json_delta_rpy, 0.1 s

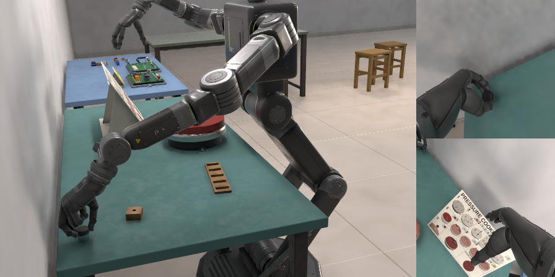R 394 -346 358, 0 0 -100, 94 34 0, 96, tips 15 -12 123, 21 106 124, 4 106 125, -13 107 122, -28 104 102. L 645 468 32, 0 0 -100, -98 -20 0, 24, tips 15 -26 124, 24 -64 125, 6 -65 125, -10 -43 56, -22 -42 51. Base. Camera 582 1511 609, -24 -91 -34, -96 27 -5

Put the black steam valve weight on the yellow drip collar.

{"left": {"position": {"x": -0.2, "y": -0.4, "z": 5.0}, "rotation": {"roll": 0.0, "pitch": 0.0, "yaw": -0.3}, "grip": 0.09}}
